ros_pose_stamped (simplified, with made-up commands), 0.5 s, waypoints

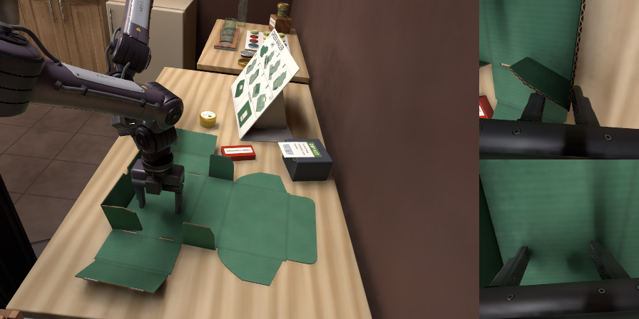R 464 -31 15, 0 0 -100, 100 0 0, 80. L 392 128 53, 35 -1 -94, -94 4 -35, 33. Base. Camera 664 -585 608, -3 80 -60, 99 11 11
right_pose: {position: {x: 0.4643, y: -0.0313, z: 0.0149}, orientation: {x: 0.706, y: 0.708, z: -0.001, w: 0.002}}
right_gripper: {position: 0.0800}
left_pose: {position: {x: 0.3922, y: 0.1282, z: 0.0526}, orientation: {x: -0.681, y: 0.710, z: -0.128, w: 0.122}}
left_gripper: {position: 0.0325}
base: {forward: 0.0000, left: 0.0000, turn_left: 0.000}

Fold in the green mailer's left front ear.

right_pose: {position: {x: 0.4636, y: -0.0310, z: 0.0033}, orientation: {x: 0.706, y: 0.708, z: 0.000, w: 0.002}}
right_gripper: {position: 0.0801}
left_pose: {position: {x: 0.3767, y: 0.0821, z: 0.0474}, orientation: {x: -0.682, y: 0.710, z: -0.130, w: 0.122}}
left_gripper: {position: 0.0091}
base: {forward: 0.0000, left: 0.0001, turn_left: 0.001}
